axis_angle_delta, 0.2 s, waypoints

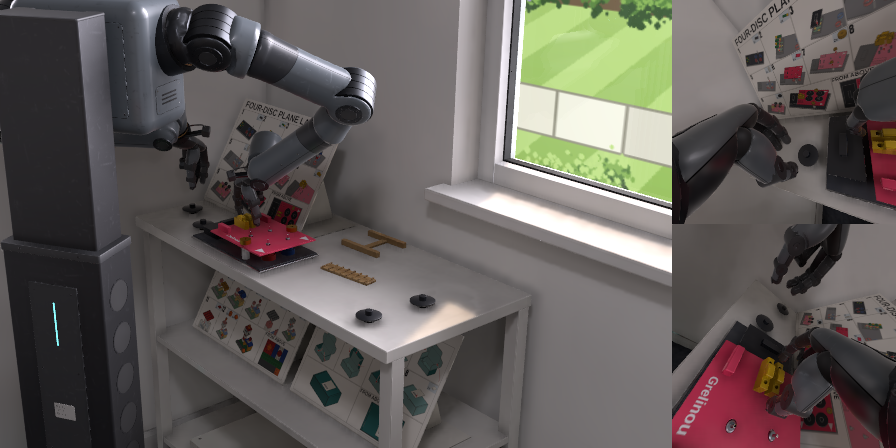R 460 -113 73, 11 -3 -99, 68 73 5, 38, tips 16 9 124, 27 83 125, 6 44 73, -13 40 65. L 471 34 139, -1 0 -100, -99 -11 1, 28, tips 17 -25 123, 26 -69 124, 6 -70 125, -13 -41 66. Base. Camera -1542 -1037 849, 89 31 -34, 33 -94 0

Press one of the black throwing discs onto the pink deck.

right position: 0.0 0.1 1.8; gripper: 3.8; thumb: 0.0 -0.1 0.0; index: 0.0 0.0 0.0; middle: 0.0 0.0 0.1; ring: 0.0 0.0 0.2
left position: 0.0 0.0 0.0; gripper: 2.8; thumb: 0.0 0.0 0.0; index: 0.0 0.0 0.0; middle: 0.0 0.0 0.0; ring: 0.0 0.0 0.0
base: 0.0 0.0 0.0
